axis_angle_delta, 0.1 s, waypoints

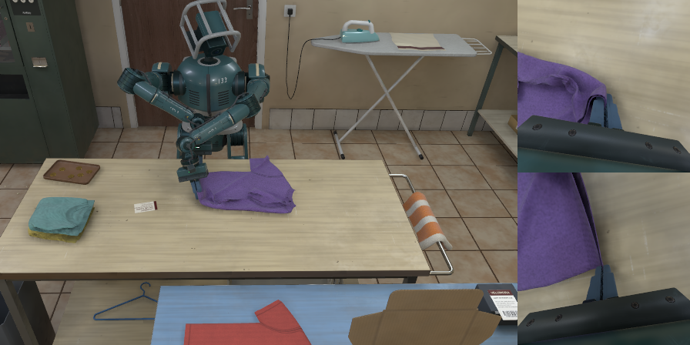R 393 -37 882, 21 0 -98, 0 -100 0, 2. L 588 -25 894, 35 22 -91, -1 -97 -24, 3. Base. Camera 2001 113 2050, -80 5 -59, 4 100 3

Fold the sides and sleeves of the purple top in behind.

right position: 0.1 0.0 0.1; rotation: 0.13 0.78 0.61 0.4; gripper: 0.1
left position: 0.1 0.0 0.0; gripper: 0.0
base: 0.0 0.1 0.0
